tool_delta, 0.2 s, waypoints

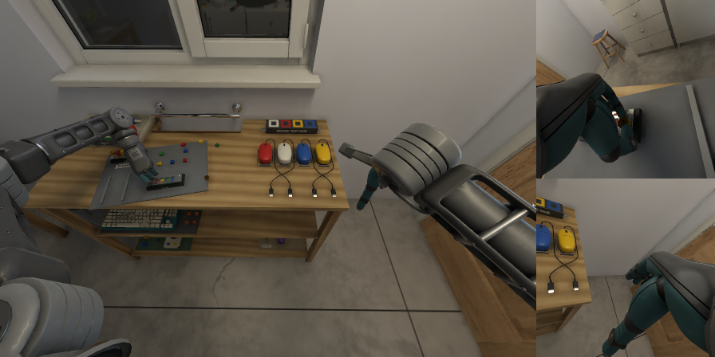R 244 389 267, 0 100 0, 65 0 76, 96, tips 15 -12 123, 21 106 124, 4 106 125, -13 107 122. L -439 596 447, 1 100 0, -61 0 79, 5, tips 18 -32 107, 18 -60 108, 6 -45 62, -10 -43 56. Camera 625, 0 80 61, 100 0 0

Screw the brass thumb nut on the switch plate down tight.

R500500500 L500500500500500482497t500499500i500501500m500500500r500500500
